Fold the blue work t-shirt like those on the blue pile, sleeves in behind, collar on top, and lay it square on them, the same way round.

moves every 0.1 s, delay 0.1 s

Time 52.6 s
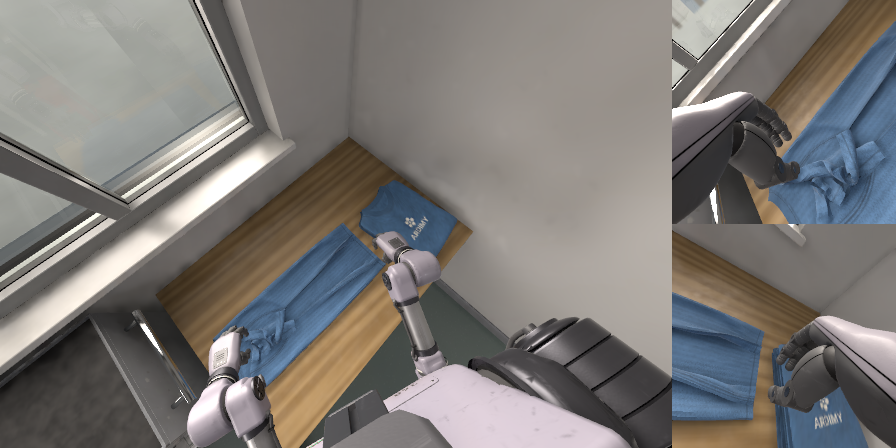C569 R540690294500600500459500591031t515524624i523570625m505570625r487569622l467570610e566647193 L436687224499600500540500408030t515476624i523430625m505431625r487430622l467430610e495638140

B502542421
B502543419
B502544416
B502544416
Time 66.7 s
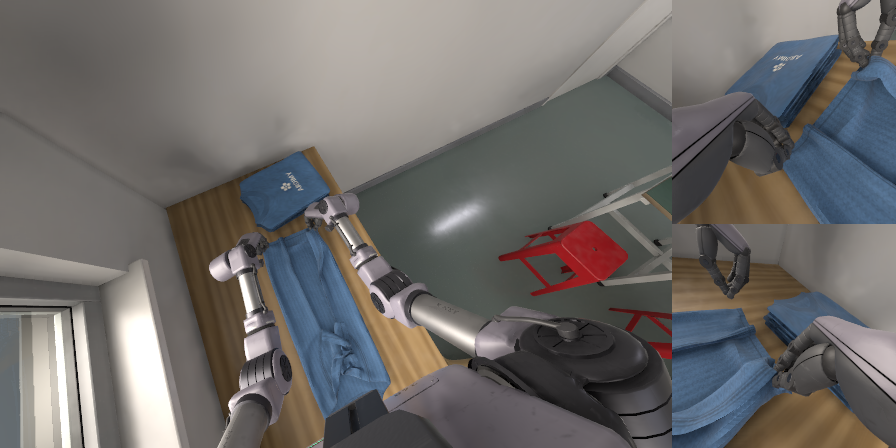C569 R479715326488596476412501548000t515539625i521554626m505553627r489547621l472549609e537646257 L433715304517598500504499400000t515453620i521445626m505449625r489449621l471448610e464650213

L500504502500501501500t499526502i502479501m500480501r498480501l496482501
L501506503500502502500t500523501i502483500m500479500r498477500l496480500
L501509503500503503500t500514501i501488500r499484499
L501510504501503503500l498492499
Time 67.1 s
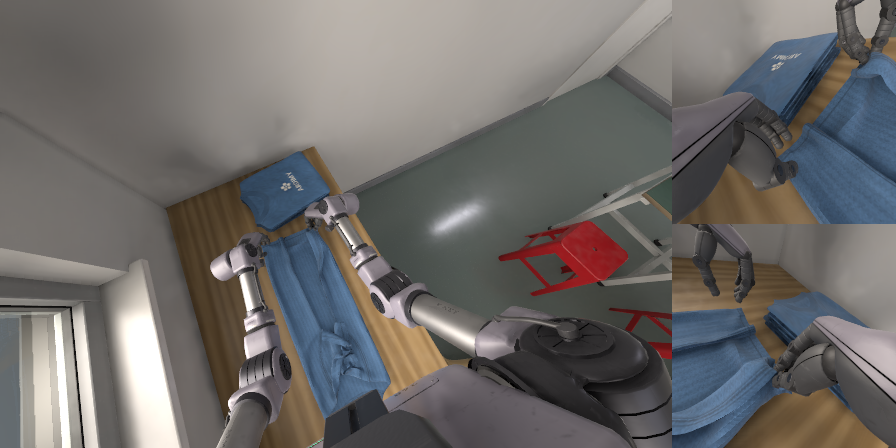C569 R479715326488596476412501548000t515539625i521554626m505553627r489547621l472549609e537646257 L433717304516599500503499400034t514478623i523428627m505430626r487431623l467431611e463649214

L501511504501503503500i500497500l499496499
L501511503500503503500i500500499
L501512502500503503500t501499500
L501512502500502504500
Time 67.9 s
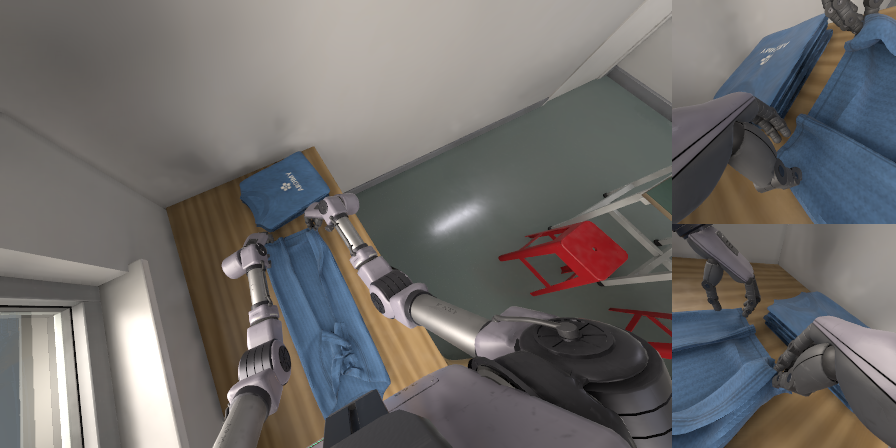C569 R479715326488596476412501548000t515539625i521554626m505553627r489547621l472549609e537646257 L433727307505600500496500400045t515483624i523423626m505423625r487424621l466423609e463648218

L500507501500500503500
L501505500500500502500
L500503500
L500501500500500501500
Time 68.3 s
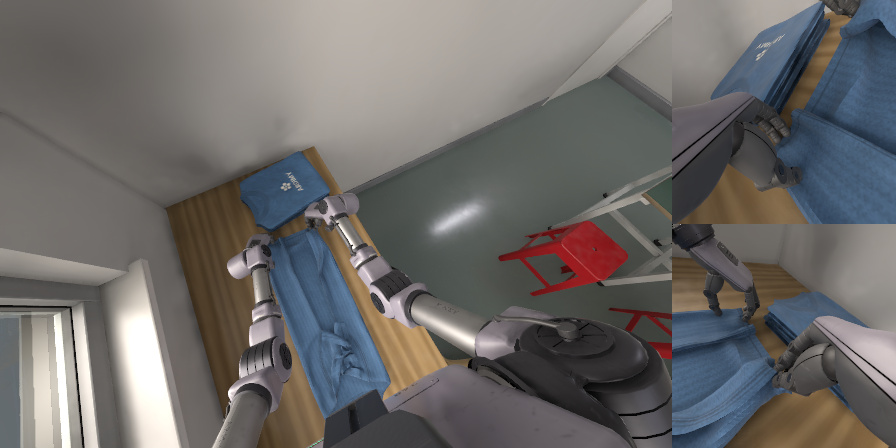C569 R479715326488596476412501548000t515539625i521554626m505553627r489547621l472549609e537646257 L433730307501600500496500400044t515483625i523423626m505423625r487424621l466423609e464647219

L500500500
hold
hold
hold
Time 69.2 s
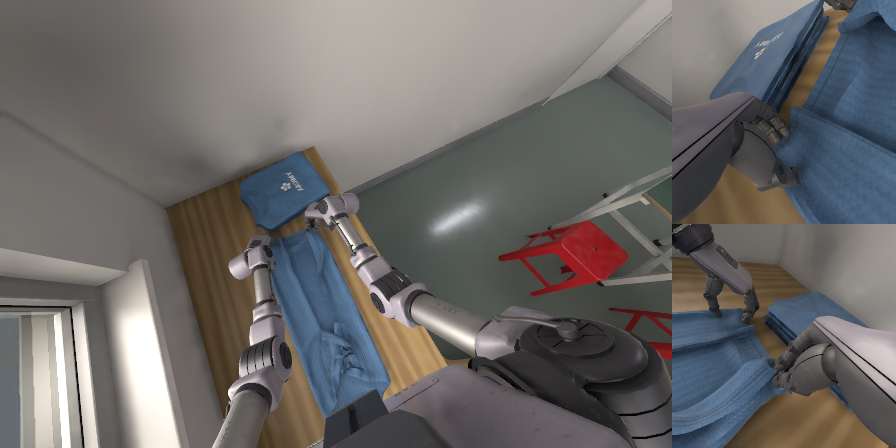C569 R479715326488596476412501548000t515539625i521554626m505553627r489547621l472549609e537646257 L433731307500600500496500400044t515483625i523423626m505423625r487424621l466423609e464647220

L500503500
L500503500
L500503500
Lt500499499
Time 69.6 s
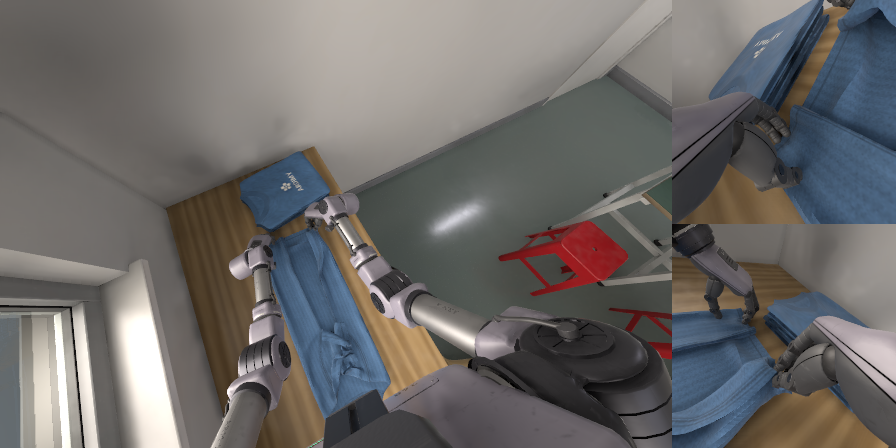C569 R479715326488596476412501548000t515539625i521554626m505553627r489547621l472549609e537646257 L433732307500600500496500400044t515483625i523424626m505424625r487424621l466423609e463646220

hold
hold
Lt499499500
Li500499499
hold
hold
Lt500498500m500498501
hold
Li500500501
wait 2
Lm500499501r500501500l500502500
L500503498t500495500i500504500m500504500r500504500l501505500
L500503497i500505500r500505500l501506500
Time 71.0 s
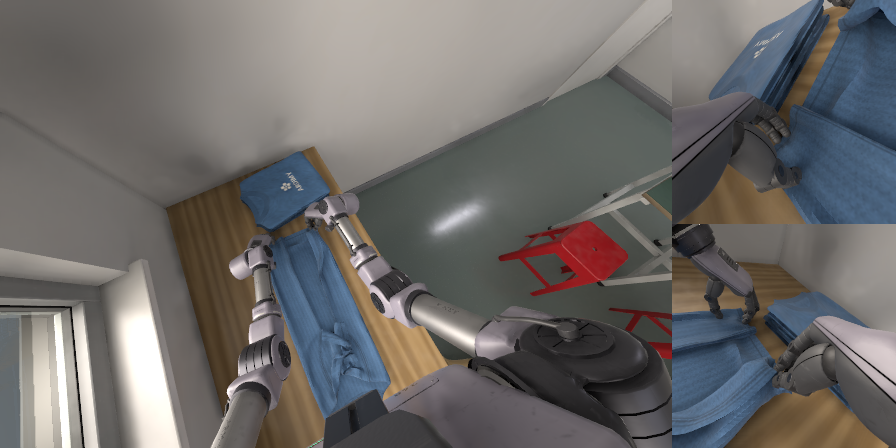C569 R479715326488596476412501548000t515539625i521554626m505553627r489547621l472549609e537646257 L433732307500600500496500400043t515483624i523424625m505424625r487424621l466423609e463646220

L500503496m500505500r500505500l501505500
L500503495t500496500i500505500m500504500r500505500l501505500
L500503495t500496500i500505500m500504500r500505500l501505500
L500503495t500496500i500505500m500504500r500505500l501505500
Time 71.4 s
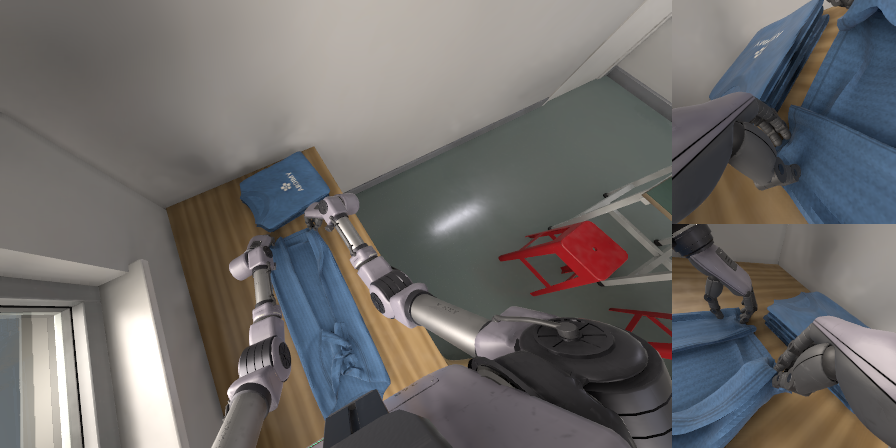C568 R479715326488596476412501548000t515539625i521554626m505553627r489547621l472549609e537646257 L433732307500600500496500400035t515479624i523428625m505429625r487430621l467430609e463647219

L500503495t500496500i499506500m500504500r500505500l501505500
L500504495t500495500i499506500m500504501r500505500l501504500
L501504495t500495500i499506500m500504501r500505500l501504500
L501504494t500495500i499506500m500504501r500505500l501504500
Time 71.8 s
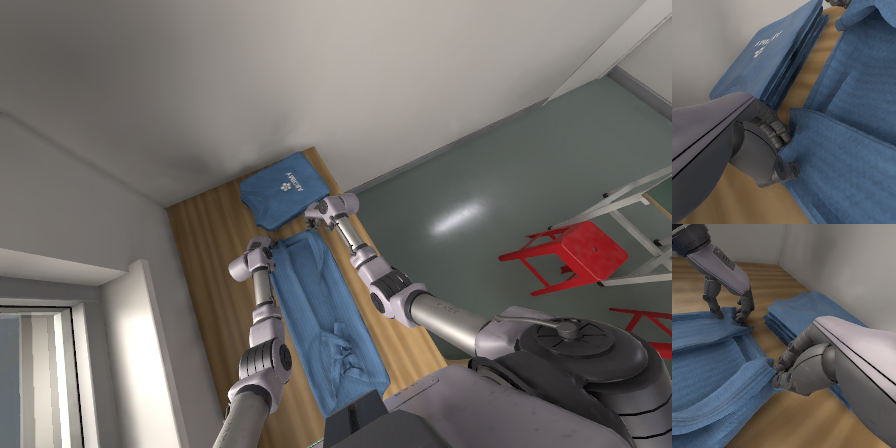C568 R479715326488596476412501548000t515539625i521554626m505553627r489547621l472549609e537646257 L433732306500600500496500400026t515475625i522434626m505434625r488436622l468436609e464647218

L501504494t500494500i499507500m500505500r500505500l501504500
L500504494t500494500i499507500m500506500r500505500l501504500
L500504494t500494500i499508499m500506500r500505500l501505500
Lt500493499i499508499m500505500r500505500l501505500
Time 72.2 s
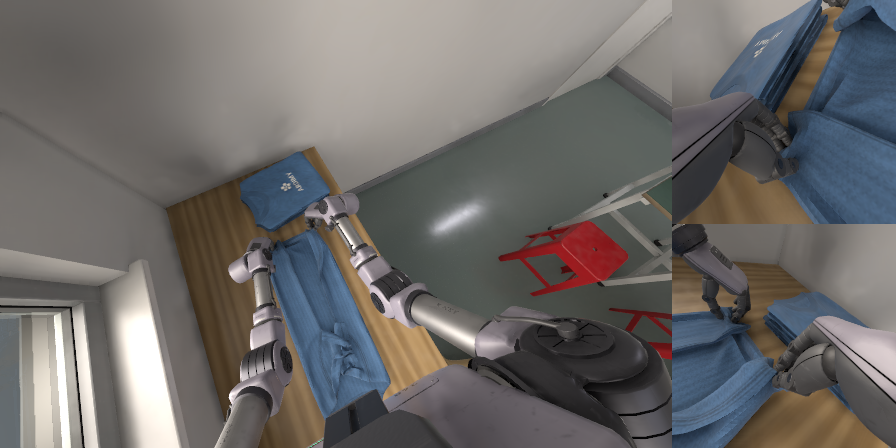C568 R479715326488596476412501548000t515539625i521554626m505553627r489547621l472549609e537646257 L433732304500600501496501400015t515471625i522440626m505440625r488442622l469441609e464648217

L501504495t499492499i499508499m500506500r500505500l501505500
L501503494t499492499i499507499m500506500r500505500l501505500
L501504495t500497499i499508498m500506499r500505500l501505500
Li500504499m500507499r500505500l501504500
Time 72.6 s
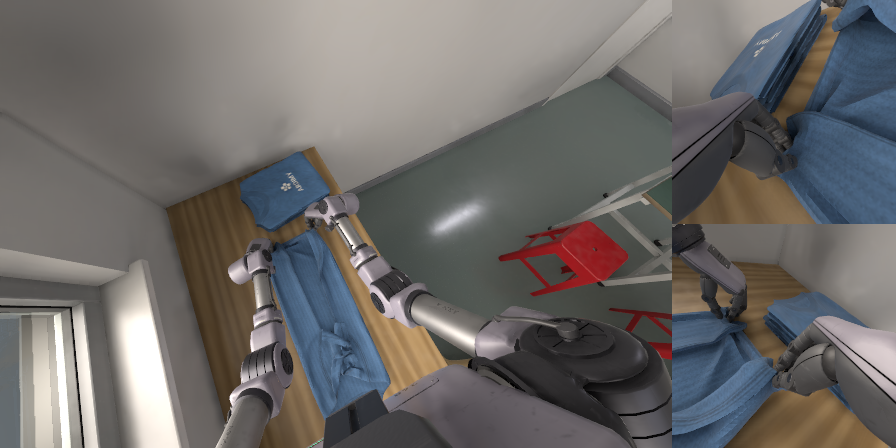C568 R479715326488596476412501548000t515539625i521554626m505553627r489547621l472549609e537646257 L433732303500600500496500400005t515467625i521446626m505446626r489448622l471447609e465648216

L500504497t500498499
Lt500491498i500505498m500501499
Lt502476492i499513495m500504497
Lt504463484i498519491m500508495
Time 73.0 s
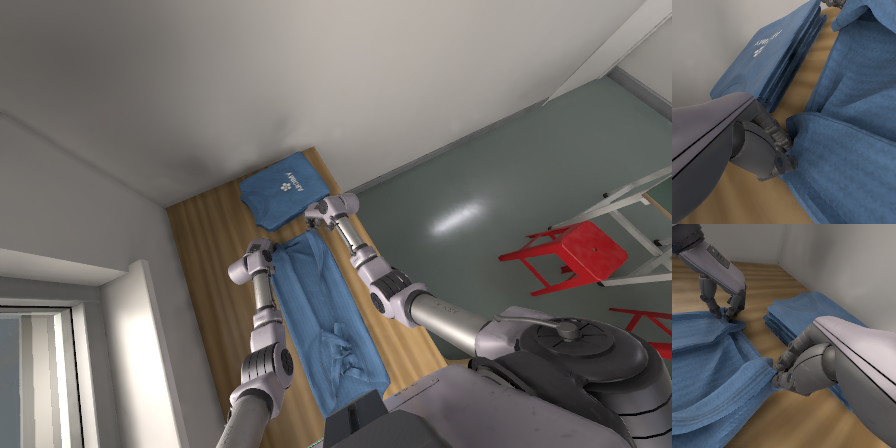C568 R479715326488596476412501548000t515539625i521554626m505553627r489547621l472549609e537646257 L433732303500600500496500400003t515467625i521449626m505449625r489453622l472451609e465648216

Lt505459480i498523489m500510494
hold
Lm500511494
Lt505460479m500512494
Li498524488
R500499499 L500500498500500499500
R501498499499500500500 L500497499500500498500
R502495498498500501500 L500492499500500497500
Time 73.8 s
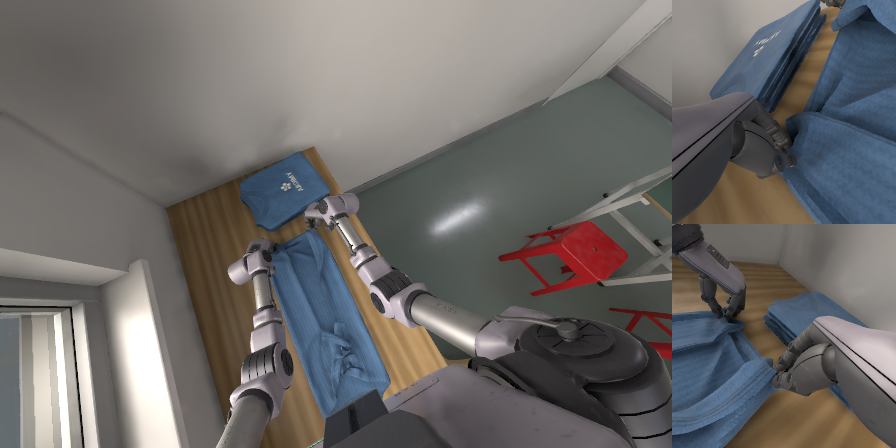C568 R479715326488596476412501548000t515539625i521554626m505553627r489547621l472549609e537646257 L433732303500600500496500400001t515465625i521449626m505448626r489453622l472451609e465649216

R502492498498500502500 L500487498499500496500
R503489495497500502500 L501482496499500494500
R504487494496500502500 L501479495500499493500
R504484493495500503500 L502476494500499492500
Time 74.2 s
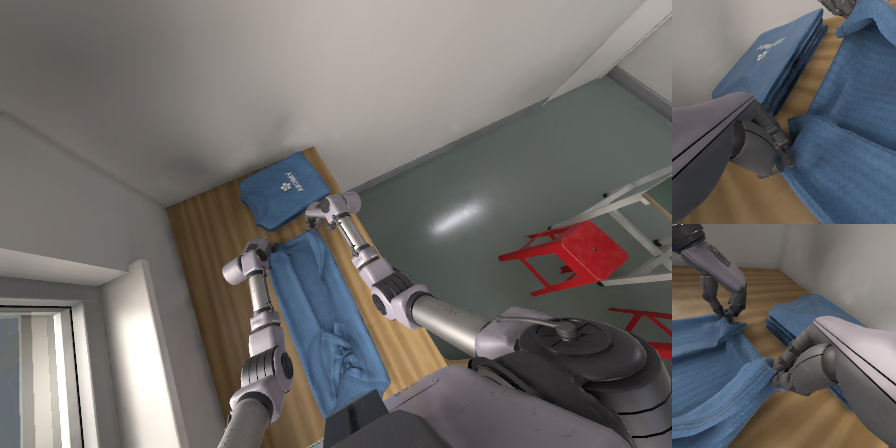C569 R480712324486595473412501548000t515539625i521554626m505553627r489547621l472549609e538647256 L433727302507600499496500400001t515464625i521449626m505448626r489453622l472451609e464649213

R505483493494500504500 L503474493500500492500
R505484492495501503500 L504473491500501493500
R505484492496501502500 L504473489499500493500
R505483490497500502500 L504474487499500493500
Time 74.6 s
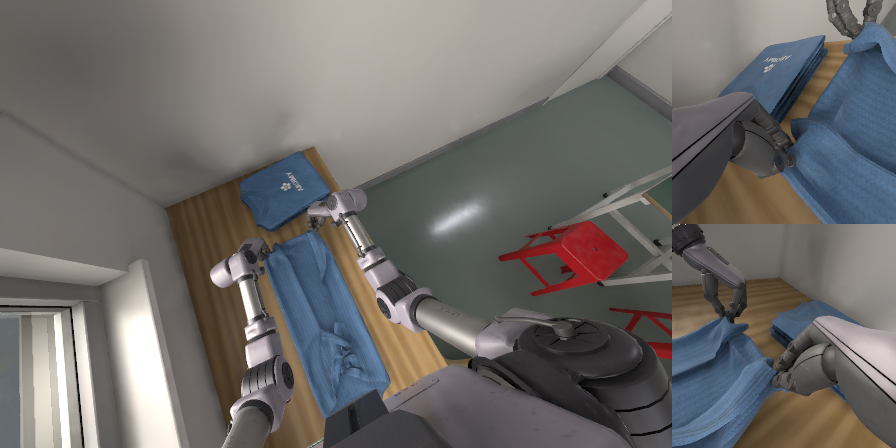C569 R482704321481592466412500548000t515539625i521554626m505553627r489547621l472549609e541649253 L435716299517599500497500400001t515464625i521449626m505448626r489453622l472451609e465651208

R505483490498500501500 L504474488500500493500
R505484490498500501500 L506475488500500494500
R505484490 L506475487499500495500
R506484490498499501500 L506476486499500496500
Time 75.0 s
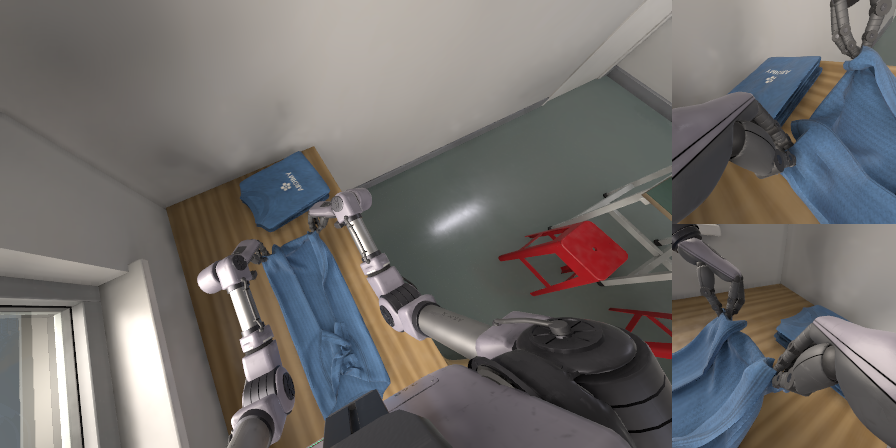C569 R483697316479591463413500549000t515539625i521554626m505553627r489547621l472549609e543650249 L437704293526596500497500400001t514464625i521449626m505448626r489453622l472451609e466653203

R505484489 L506476486500500496500
R505484489 L507477485500500496500
R506484488498500501500 L507476484500500497500
R506486489 L507479484500501497500
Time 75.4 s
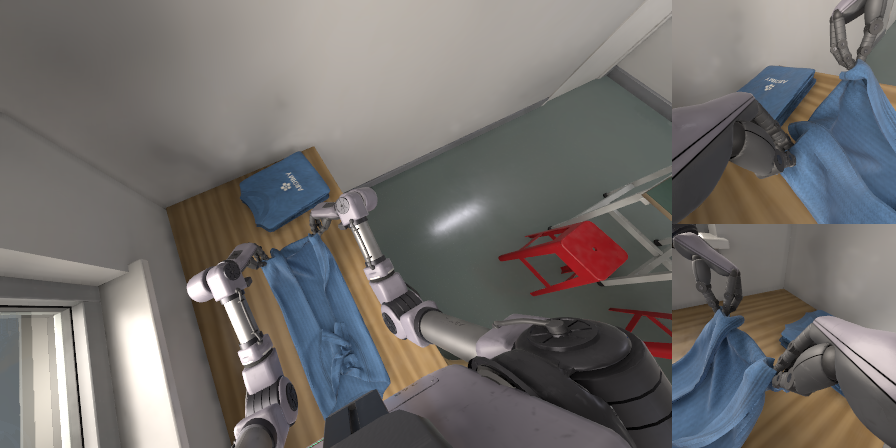C569 R486690312479590462412500548000t515539625i521554626m505553627r489547621l472549609e544652245 L440693287532595499498500400001t514464625i521449626m505448626r489453622l472451609e468654197

R505487491498500500500 L507481486
R503489492 L505484488499500498500
R503491493499500501500 L505487490499500498500
R503494495 L504492493
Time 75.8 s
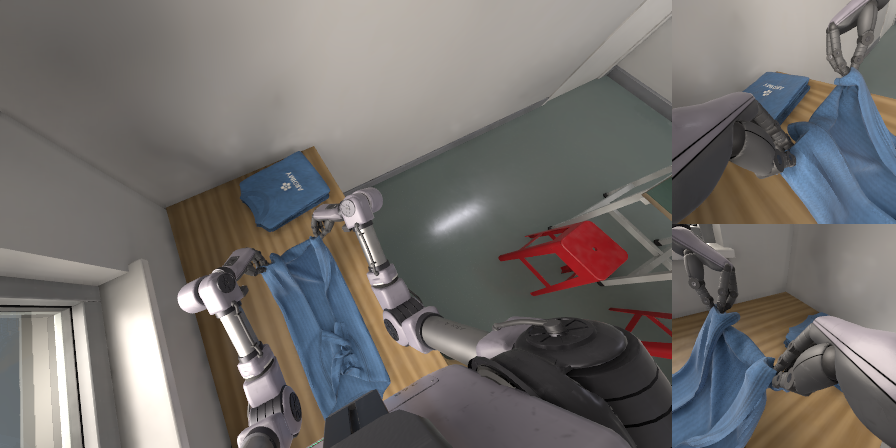C569 R488684307478589460412500548000t515539625i521554626m505553627r489547621l472549609e545652241 L443685281534594499497500400001t514464625i521449626m505448626r489453622l472451609e470655193

R502497497 L502495496500500499500
L500497498500500499500
hold
R500500499 L500500500
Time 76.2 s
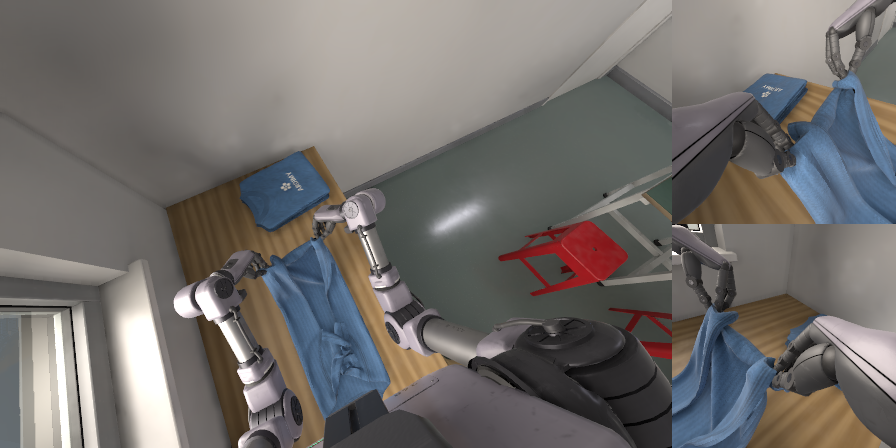C569 R489682306477588459413500548000t515539625i521554626m505553627r489547621l472549609e546653240 L444682279536593499497500400001t514464625i521449626m505448626r489453622l472451609e470655191

hold
R500500500
hold
hold
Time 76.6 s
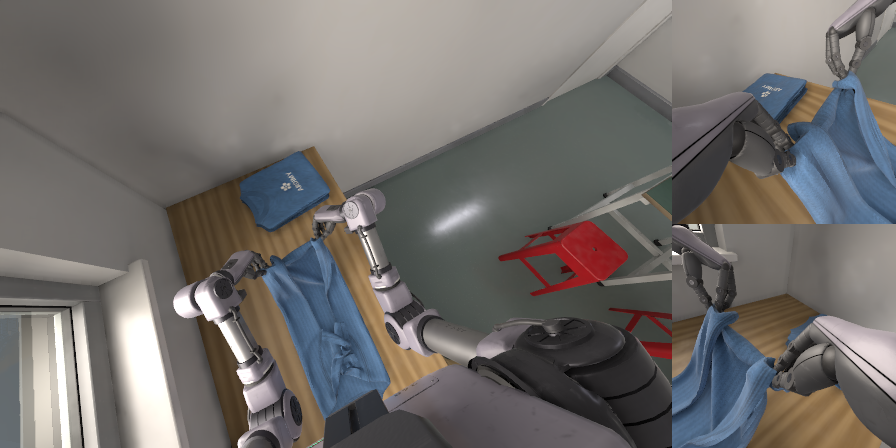C569 R489682306477588459412500548000t515539625i521554626m505553627r489547621l472549609e546653240 L444682278536593499497500400001t514464625i521449626m505448626r489453622l472451609e470655191

R499500501
hold
hold
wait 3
B497500500
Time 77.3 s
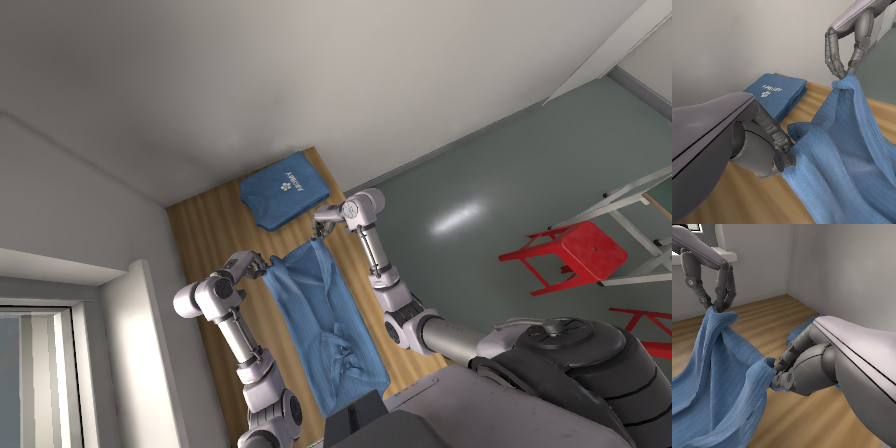C569 R489682306477588459412500548000t515539625i521554626m505553627r489547621l472549609e546653240 L444682279536593499497500400001t514464625i521449626m505448626r489453622l472451609e470655191

B489500500
R501500499 B478500500
B466499500
B455499500
